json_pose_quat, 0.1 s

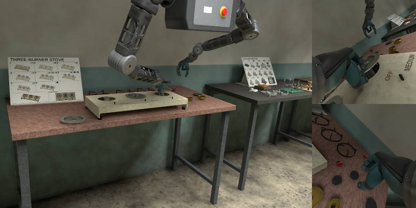R 480 -403 175, 0 0 -100, 99 17 0, 45, tips 15 17 124, 24 76 126, 6 77 126, -10 40 66. L 373 -116 99, 30 -37 -88, -63 62 -47, 0, tips 17 -35 106, 20 -47 106, 7 -45 63, -10 -43 56. Base. Camera -907 965 490, 74 -61 -27, -62 -78 6
{"right": {"position": [0.480, -0.403, 0.175], "rotation": [0.000, -0.645, -0.765, 0.001], "gripper": 0.045, "thumb": [0.015, 0.017, 0.124], "index": [0.024, 0.076, 0.126], "middle": [0.006, 0.077, 0.126], "ring": [-0.010, 0.040, 0.066]}, "left": {"position": [0.373, -0.116, 0.099], "rotation": [0.069, -0.369, 0.897, -0.233], "gripper": 0.000, "thumb": [0.017, -0.035, 0.106], "index": [0.020, -0.047, 0.106], "middle": [0.007, -0.045, 0.063], "ring": [-0.010, -0.043, 0.056]}, "base": [0.000, 0.000, 0.000]}

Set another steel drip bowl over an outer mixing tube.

{"right": {"position": [0.480, -0.402, 0.175], "rotation": [0.001, -0.645, -0.765, 0.001], "index": [0.024, 0.077, 0.125], "ring": [-0.010, 0.041, 0.065]}, "left": {"position": [0.373, -0.116, 0.092], "rotation": [0.059, -0.347, 0.906, -0.236], "thumb": [0.017, -0.047, 0.099], "index": [0.025, -0.029, 0.088]}}
